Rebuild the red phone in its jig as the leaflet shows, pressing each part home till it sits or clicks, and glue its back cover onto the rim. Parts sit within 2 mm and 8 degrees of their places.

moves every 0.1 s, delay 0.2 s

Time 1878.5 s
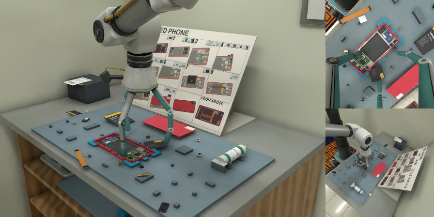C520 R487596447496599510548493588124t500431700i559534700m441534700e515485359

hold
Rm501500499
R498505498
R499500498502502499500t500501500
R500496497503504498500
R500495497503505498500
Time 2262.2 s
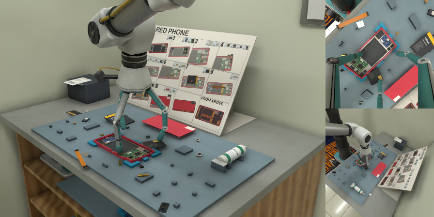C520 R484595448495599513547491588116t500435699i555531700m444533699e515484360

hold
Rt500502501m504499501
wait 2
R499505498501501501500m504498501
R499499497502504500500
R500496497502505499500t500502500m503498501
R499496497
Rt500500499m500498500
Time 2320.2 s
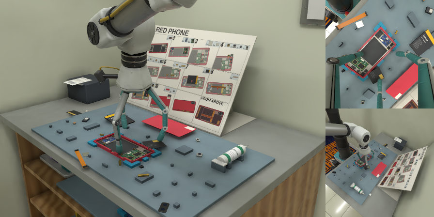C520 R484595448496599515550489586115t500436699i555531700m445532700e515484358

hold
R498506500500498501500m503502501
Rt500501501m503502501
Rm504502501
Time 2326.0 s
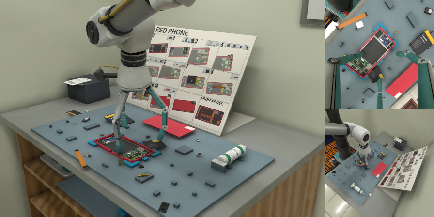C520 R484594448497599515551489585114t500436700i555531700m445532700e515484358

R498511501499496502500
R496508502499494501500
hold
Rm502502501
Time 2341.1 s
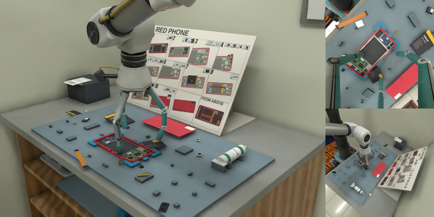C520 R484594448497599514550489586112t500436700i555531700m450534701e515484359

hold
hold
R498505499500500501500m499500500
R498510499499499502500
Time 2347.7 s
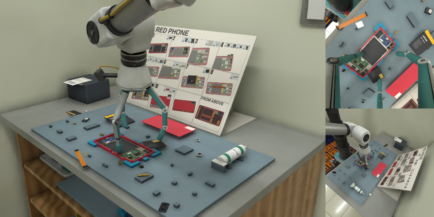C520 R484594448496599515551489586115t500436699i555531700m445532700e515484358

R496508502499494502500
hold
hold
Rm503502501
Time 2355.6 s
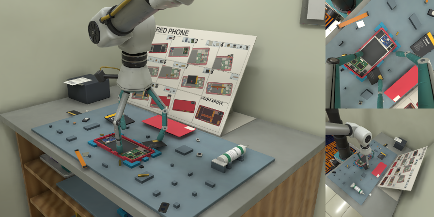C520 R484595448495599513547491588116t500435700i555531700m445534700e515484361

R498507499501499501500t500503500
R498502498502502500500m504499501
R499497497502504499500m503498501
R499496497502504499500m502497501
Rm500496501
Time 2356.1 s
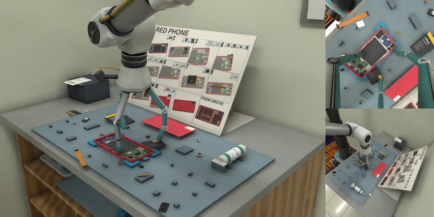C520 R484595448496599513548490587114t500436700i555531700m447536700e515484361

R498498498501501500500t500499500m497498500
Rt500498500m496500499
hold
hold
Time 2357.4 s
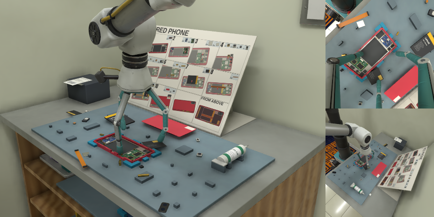C520 R484596448495599513546491588117t500435700i555531700m441530699e515484360

Rm506504502
hold
Rm507504501
Rm507504501
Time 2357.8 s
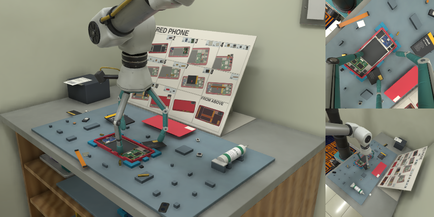C520 R484596448495599512546491588116t500436699i555531700m441530699e515484361

Rm508505501
hold
hold
Rm506503502
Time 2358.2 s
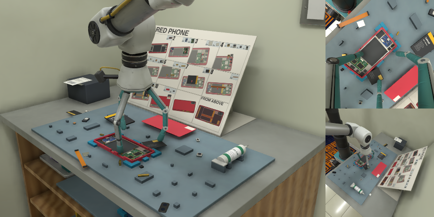C520 R484595448495599512546491588116t500436699i555531700m444532699e515484361

Rm506502502
Rm505501502
hold
R497508499m504499501
R497507499501500502500
R498502498502503500500t500502501m503498501
R499497497502505499500
R499496497502505499500m502497501
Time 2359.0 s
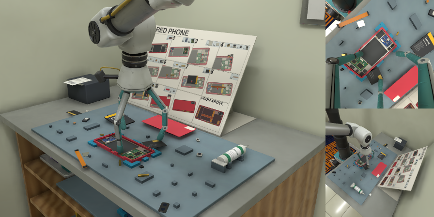C520 R484595448495599512546491588116t500435699i555531700m446535700e515484361

R499496498502503500500m500496500
Rt500499500m498498500
Rm497500499
R498500499m497501499
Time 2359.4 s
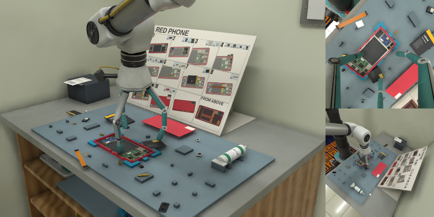C520 R485594448497599514550489586112t500437700i555531700m448532701e515484359

Rt500499499
R498503499
R499508500499500501500
R498510501499498502500e500499509
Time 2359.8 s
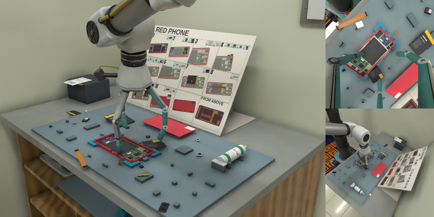C520 R484594448497599515550489586115t500436699i555531700m445532700e515484358

R497509502499495502500
R496507501499494501500
Rt500501501
hold
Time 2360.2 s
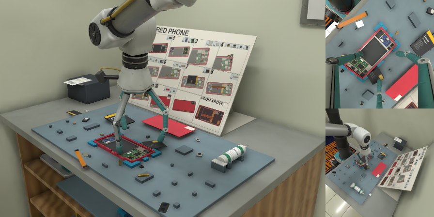C520 R484596448495599514548490587116t500435699i555531700m443531699e515484359

Rm504502501
Rm504502502
Rm504502502
Rm505501502
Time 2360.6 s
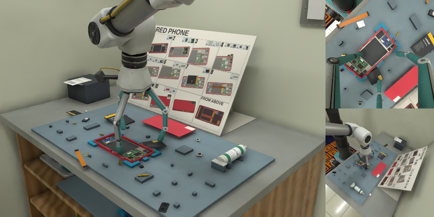C520 R484596448495599513546491588117t500435700i555531700m442532698e515483361

Rt500502500
Rm505501501
hold
Rm505500501
Rt500502501
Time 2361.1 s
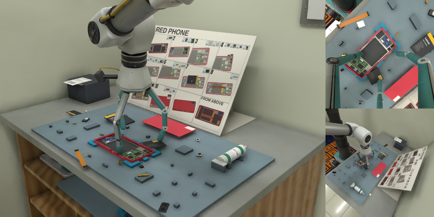C520 R484595448495599513546491588116t500435699i555531700m443533699e515483361

hold
hold
R498508499
Rm505499502
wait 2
R498505498501501501500t500503500m505498501
R499499497502503500500
R500496497503505500500
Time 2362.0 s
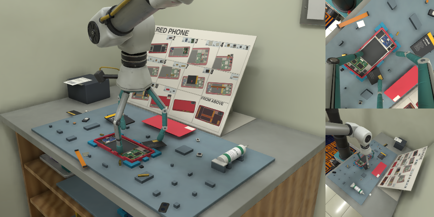C520 R484595448496599512546491588116t500435700i555531700m444533700e515483361

hold
Rt500499500m501498500
Rt500498500m497500499
R498500500m496501499
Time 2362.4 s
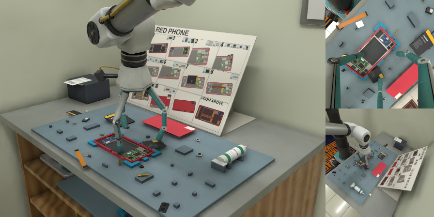C520 R484594448496599515550489586111t500438700i555531700m449531701e515483359

hold
hold
R499505499499500500500
R499509500499499501500
R497510501498497501500
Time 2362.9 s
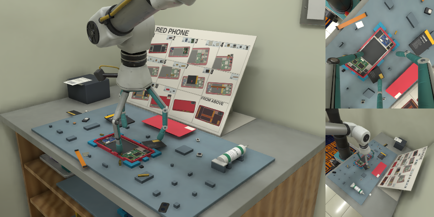C520 R484594448496599515551489586114t500436700i555531700m445532700e515483358

R496508502499494501500
hold
R497506501500496501500
hold
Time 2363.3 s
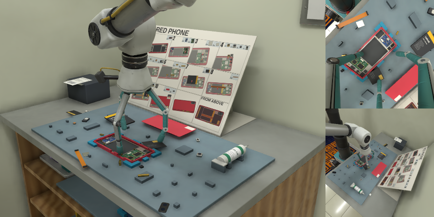C520 R484596448495599513547491588116t500436699i555531700m443531699e515484360

hold
Rm505503501
Rm505504502
Rm506504502
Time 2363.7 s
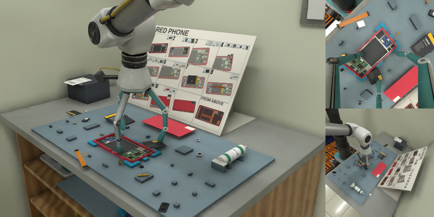C520 R484596448495599513546491588116t500436699i555531700m441530699e515484361

R498507499m506504502
hold
Rm506503501
hold
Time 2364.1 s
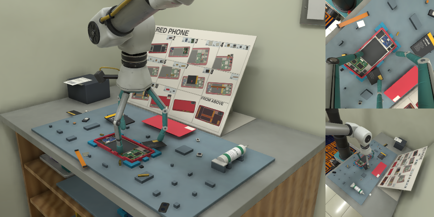C520 R484595448495599513546491588116t500436699i555531700m443532699e515483361

hold
Rm505501502
Rm505500502
Rt500501501
Rm504499501
Rm504498501
R498507498501500502500
R499502497501503501500m504498501
R499497496502505499500t500502500m504497500
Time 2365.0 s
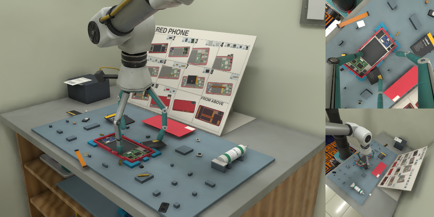C520 R484595448495599513546491588116t500435700i555531700m445534700e515483361

R499496497502505499500t500502500m502496500
Rm500496500
Rt500499500m498499500
Rm497501500
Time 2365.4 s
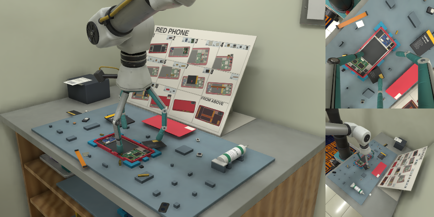C520 R484594448497599514550489586112t500437700i555531700m448531700e515484359

hold
hold
R499505499500500501500
R499509499499499501500
R498511500499497502500
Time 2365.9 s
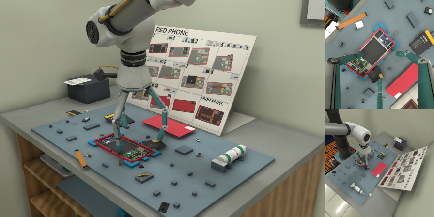C520 R484594448497599515551489586114t500436700i555531700m445532700e515484358

R496508502499494502500
Rm500501500
R497507501500496501500
R497507500
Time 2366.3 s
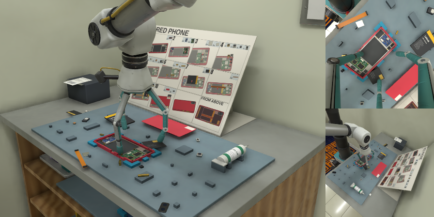C520 R484596448495599514548490587115t500436700i555531700m443531699e515484359

Rm504503501
Rt500501500
hold
Rm505503502
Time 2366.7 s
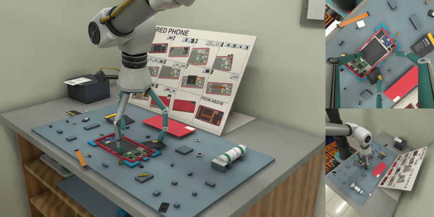C520 R484596448495599513546491588116t500435700i555531700m442531699e515484361

hold
R498507499m505502502
hold
Rm505501501
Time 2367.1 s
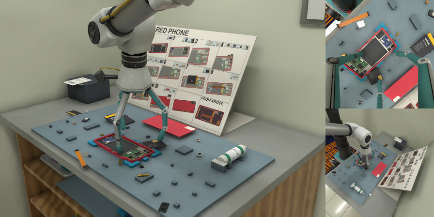C520 R484595448495599513546491588116t500436699i555531700m443533699e515484361

Rm505500501
hold
Rt500502501m504499501
hold
Rm504498501
hold
R498507498
R499502497501503500500t500503500m504497501
R499497496502505499500
R499495497502505499500
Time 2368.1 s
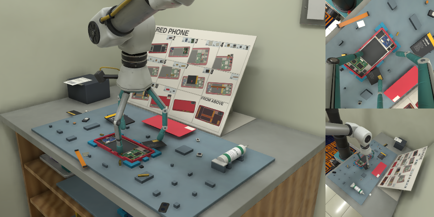C520 R484595448495599513546491588116t500435700i555531700m445534699e515484361

Rm501497501
Rt500499500m498499500
Rt500498500m497501499
hold
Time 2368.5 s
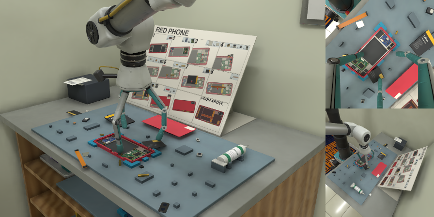C520 R484594448497599515550489586111t500438700i555531700m448531700e515484358

hold
R499506499500500501500m499501500
R499510500499500502500e500500507
R498511500499497502500
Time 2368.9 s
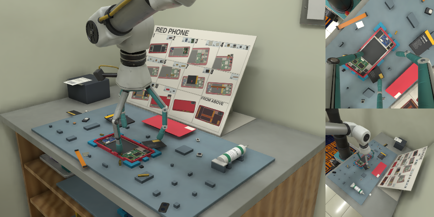C520 R484594448497599515550489586114t500436700i555531700m445532699e515484358

R497508502499495501500
R496507501499495501500
hold
Rm503502501
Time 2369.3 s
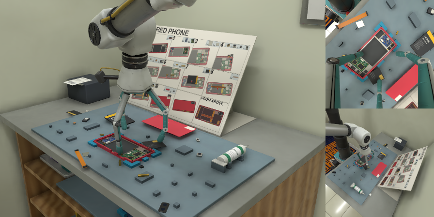C520 R484596448495599514548490587116t500436699i555531700m443531699e515484360

hold
Rm504502501
Rm504502502
Rm505502502
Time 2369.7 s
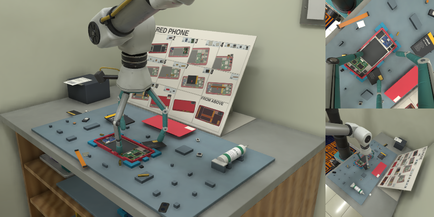C520 R484596448495599513547491588116t500435699i555531700m442531699e515483361

Rt500501501m505502502
hold
hold
R498508499t500502500m505501501
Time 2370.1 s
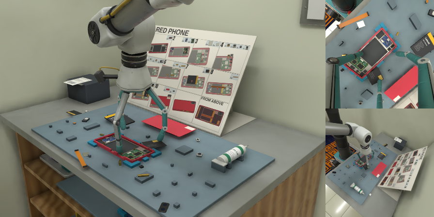C520 R484595448495599512547491588116t500435700i555531700m443532699e515483361

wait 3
Rm504499501
Rt500503500
hold
R498507499t500503501
R499501498502502500500m504498501
R500496497503504499500
R500496497503505499500
R499496498502503500500m501497501
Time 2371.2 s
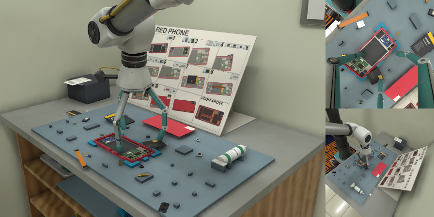C520 R484595448496599513548491587114t500437700i555531700m446534700e515483361

Rt500498500m498499500
Rt500498499m497500499
Rm497501499
hold
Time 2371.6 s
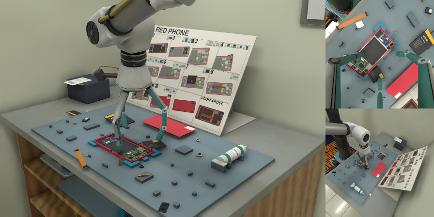C520 R484594448497599515551489586112t500437700i555531700m447531700e515483358

R498503499
R499508500499500501500
R498510500499498502500
R497509501499495502500
R495507501499494501500
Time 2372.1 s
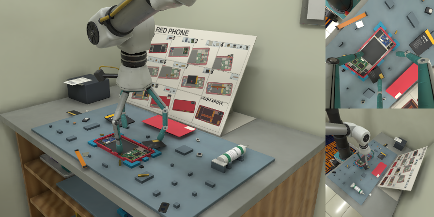C520 R484595448496599515551489586115t500436699i555531700m445532700e515484358

Rt500500501
Rm503502501
hold
Rm504503501
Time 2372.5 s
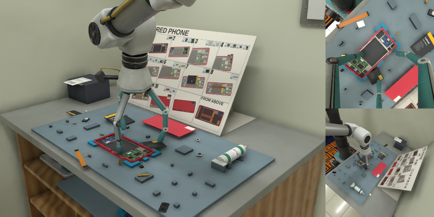C520 R484596448495599513547491588116t500436699i555531700m442530699e515484360

Rm504502501
R498507499m505502502
hold
Rm505502502
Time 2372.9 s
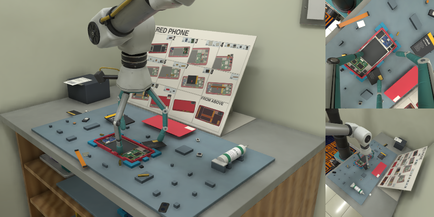C520 R484596448495599513546491588116t500436700i555531700m442532699e515484361

hold
Rm505501501
hold
Rm505500501
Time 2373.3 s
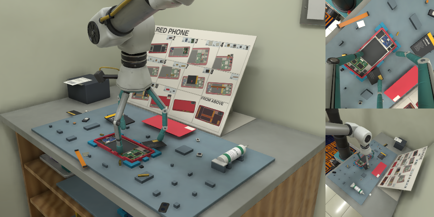C520 R484595448496599513546491588116t500435700i555531700m444533699e515484361

Rt500501500
hold
Rm504499501
hold
Rm504498502
R498504498501501501500
R499499497502504500500t500502501
R500496496502505500500m504497501
R499496497t500502500
Rt500500499m500497500
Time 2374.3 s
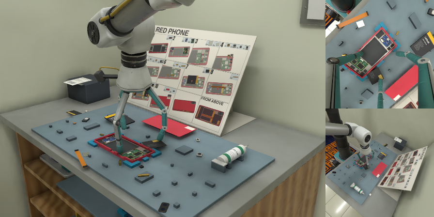C520 R484595448496599513548490587114t500436700i555531700m447534701e515484360

Rt500499500m498500499
Rm497501499
Rt500499500m497501499
hold
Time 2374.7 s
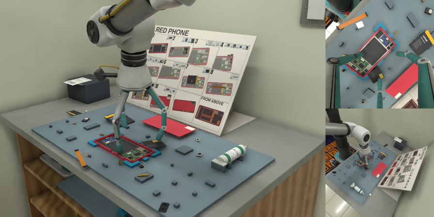C520 R484594448496599515550489586113t500436700i555531700m447531700e515484358

R499505499
R499510500499500501500
R498511501499497501500
R496508502499494501500
Rm500501500
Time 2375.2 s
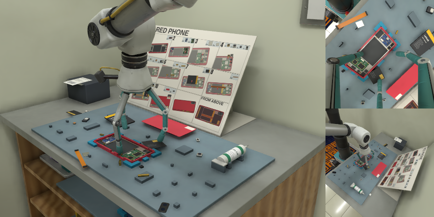C520 R485595448496599514550490586115t500435699i555531700m445531699e515484358

Rm502502501
Rm503503501
Rm504503501
Rt500501500m504503501
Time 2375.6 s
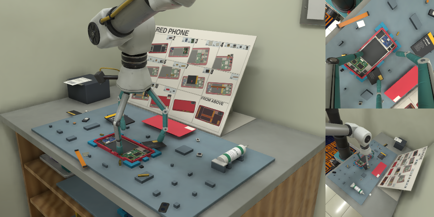C520 R484596448495599513546491588116t500435699i555531700m442530699e515484360

hold
Rt500501501m504502502
R498507500501499502500m504502502
Rt500502501m505501502
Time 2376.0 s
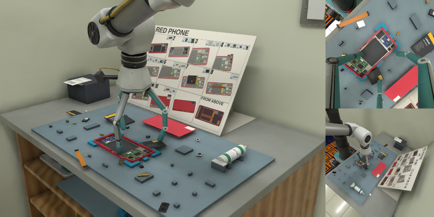C520 R484596448496599513546491588116t500435699i555531700m443532699e515484360

hold
R498508499
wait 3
Rt500503501m504499501
hold
Rt500504500
R498507499
R499502498502502500500m504498501e500499498
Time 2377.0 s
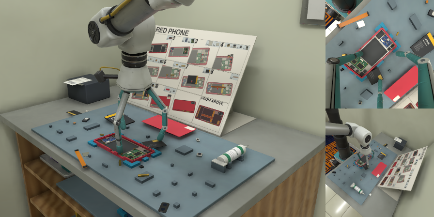C520 R484595448495599513546491588116t500435700i555531700m444534700e515484361

R499497497502505499500e501497495
R499496497502505499500
Rm502497500
Rt500498500m499498500
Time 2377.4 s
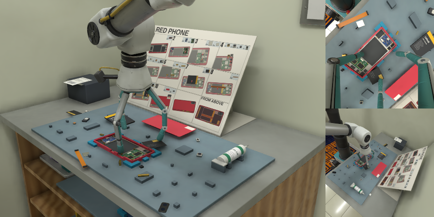C520 R484595448497599514549490587112t500438700i555531700m447533700e515484360

Rm497500499
Rt500498500
Rm498501499
R499502500
